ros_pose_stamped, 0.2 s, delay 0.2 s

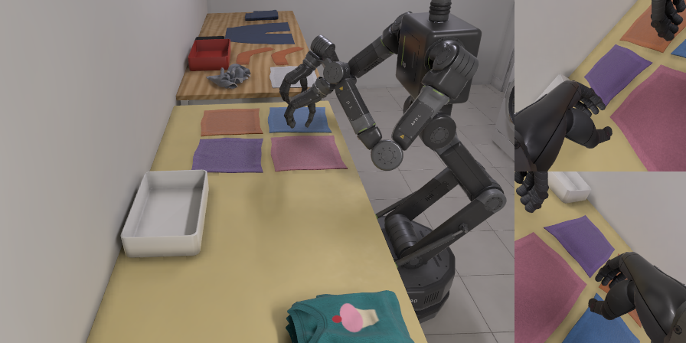R 468 -94 175, 5 -1 -100, 97 25 4, 32, tips 15 23 124, 21 70 125, 4 71 125, -13 71 121, -28 73 109. L 464 112 175, 4 0 -100, -97 23 -4, 32, tips 15 -23 124, 21 -70 125, 4 -70 125, -12 -71 121, -27 -73 109. Base. Camera 615 1454 823, 0 -85 -53, -100 1 -3
right_pose: {position: {x: 0.4676, y: -0.0936, z: 0.1754}, orientation: {x: 0.614, y: 0.789, z: 0.012, w: 0.020}}
right_gripper: {position: 0.0323}
right_thumb: {thumb_x: 0.0148, thumb_y: 0.0231, thumb_z: 0.1244}
right_index: {index_x: 0.0207, index_y: 0.0702, index_z: 0.1251}
right_middle: {middle_x: 0.0039, middle_y: 0.0705, middle_z: 0.1253}
right_ring: {ring_x: -0.0127, ring_y: 0.0708, ring_z: 0.1213}
right_little: {little_x: -0.0279, little_y: 0.0726, little_z: 0.1092}
left_pose: {position: {x: 0.4642, y: 0.1119, z: 0.1752}, orientation: {x: -0.622, y: 0.783, z: -0.013, w: 0.016}}
left_gripper: {position: 0.0321}
left_thumb: {thumb_x: 0.0151, thumb_y: -0.0233, thumb_z: 0.1244}
left_index: {index_x: 0.0211, index_y: -0.0702, index_z: 0.1253}
left_middle: {middle_x: 0.0038, middle_y: -0.0704, middle_z: 0.1252}
left_ring: {ring_x: -0.0124, ring_y: -0.0708, ring_z: 0.1213}
left_little: {little_x: -0.0273, little_y: -0.0731, little_z: 0.1089}
base: {forward: 0.0000, left: 0.0000, turn_left: 0.000}

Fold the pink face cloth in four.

right_pose: {position: {x: 0.4496, y: -0.0843, z: 0.1027}, orientation: {x: 0.623, y: 0.782, z: 0.002, w: 0.001}}
right_gripper: {position: 0.0322}
right_thumb: {thumb_x: 0.0148, thumb_y: 0.0232, thumb_z: 0.1244}
right_little: {little_x: -0.0278, little_y: 0.0728, little_z: 0.1093}
left_pose: {position: {x: 0.4462, y: 0.1140, z: 0.1034}, orientation: {x: -0.634, y: 0.773, z: 0.000, w: 0.002}}
left_gripper: {position: 0.0319}
left_thumb: {thumb_x: 0.0152, thumb_y: -0.0234, thumb_z: 0.1244}
left_index: {index_x: 0.0212, index_y: -0.0710, index_z: 0.1253}
left_middle: {middle_x: 0.0039, middle_y: -0.0709, middle_z: 0.1254}
left_little: {little_x: -0.0272, little_y: -0.0732, little_z: 0.1088}
base: {forward: 0.0000, left: 0.0002, turn_left: 0.000}
